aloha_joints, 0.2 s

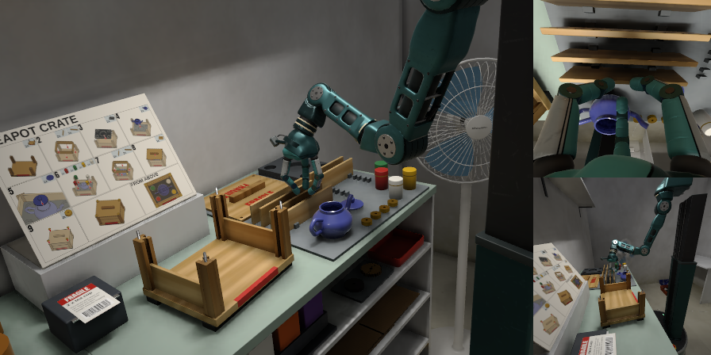R joints -1 16 95 39 -97 115, 477 79 102, -1 1 -100, -23 -97 -1, 26, tips 0 -21 152, 19 11 153, -18 10 153. Torso joints 817. Base. Camera -505 752 619, 81 -46 -37, -53 -84 -11
[-0.025, 0.273, 1.662, 0.684, -1.695, 2.001, 0.17, 0.000, -0.021, 0.152, 0.019, 0.011, 0.153, -0.018, 0.010, 0.153, 0.817, 0.000, 0.000, 0.000]

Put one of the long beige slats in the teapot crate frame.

[-0.021, 0.261, 1.653, 0.671, -1.655, 2.010, 0.17, 0.000, -0.021, 0.152, 0.018, 0.011, 0.153, -0.018, 0.010, 0.153, 0.817, 0.000, 0.000, 0.000]
